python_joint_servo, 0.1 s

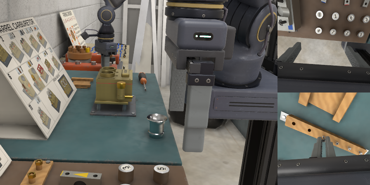R joints 9 39 -10 109 -27 29 -23, 425 -304 834, 0 0 -100, 50 -86 0, 8. L joints 39 14 -23 93 -5 57 -59, 260 587 989, 0 0 -100, 0 -100 0, 110. Torso joints 542. Base. Camera 331 936 1128, -4 -95 -30, -100 3 5
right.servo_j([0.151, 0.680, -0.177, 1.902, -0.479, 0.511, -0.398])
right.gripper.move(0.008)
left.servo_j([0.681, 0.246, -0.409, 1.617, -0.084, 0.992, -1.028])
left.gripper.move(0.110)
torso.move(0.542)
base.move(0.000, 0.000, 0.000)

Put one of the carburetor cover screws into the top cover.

right.servo_j([0.142, 0.638, -0.147, 1.914, -0.497, 0.555, -0.459])
right.gripper.move(0.000)
